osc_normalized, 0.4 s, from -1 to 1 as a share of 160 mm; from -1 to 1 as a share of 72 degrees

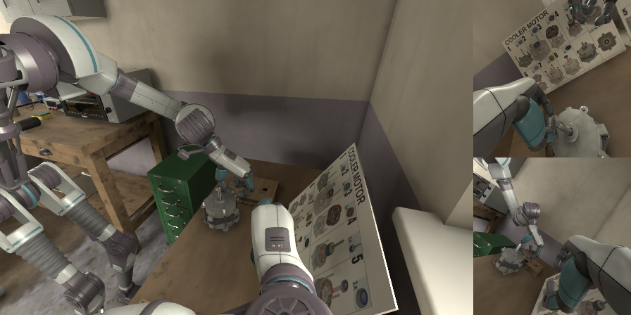R 771 -64 169, -9 56 -82, -14 81 57, 19, tips 24 31 133, 25 86 135, 8 54 93. L 638 150 79, 0 0 -100, -100 -5 0, 0, tips 24 -45 133, 27 -72 135, 9 -54 93. Base. Camera 811 -359 535, -27 82 -51, 96 28 -4

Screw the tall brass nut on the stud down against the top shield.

[0.000, 0.000, 0.000, 0.000, 0.000, 0.000, 0.68, 0.000, 0.000, 0.000, 0.000, 0.000, 0.000, 0.000, 0.000, 0.000, 0.008, 0.006, -0.003, 0.000, -0.001, -0.111, 1.00, 0.000, 0.001, -0.004, -0.004, 0.007, -0.003, 0.000, 0.000, 0.000, 0.000, 0.000, 0.000]
